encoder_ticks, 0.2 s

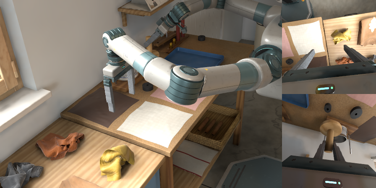R joints 96 22 -86 104 -126 81 -106, 734 -5 207, 69 13 -71, -18 98 0, 31. L joints 137 69 -126 95 106 -98 22, 529 533 227, 0 0 -100, 0 100 0, 128. Torso joints 599. Base. Camera -193 1446 990, 48 -69 -54, -85 -53 -7
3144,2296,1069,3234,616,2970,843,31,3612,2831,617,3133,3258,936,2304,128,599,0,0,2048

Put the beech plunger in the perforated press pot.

3152,2210,1070,3142,619,2963,831,22,3612,2831,617,3133,3258,936,2304,128,599,0,0,2048
